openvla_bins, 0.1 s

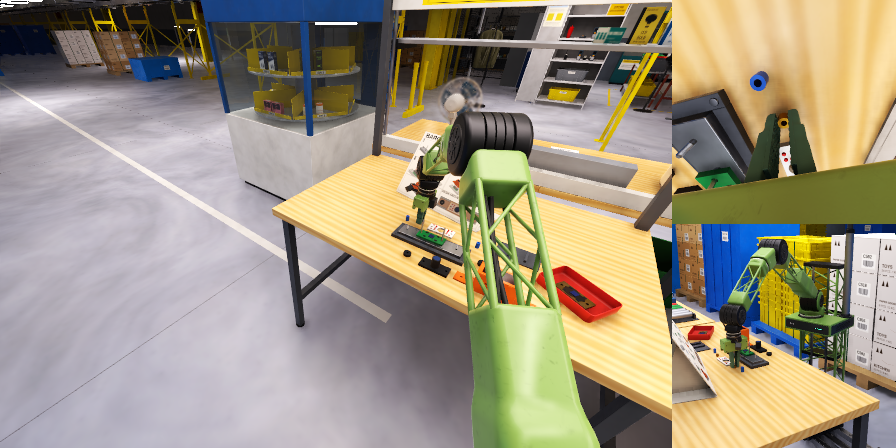R 343 -4 1150, 0 81 58, 62 -46 64, 13. Base. Camera 666, 0 -82 -58

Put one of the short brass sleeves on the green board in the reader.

127 119 121 128 128 128 20 128 128 128
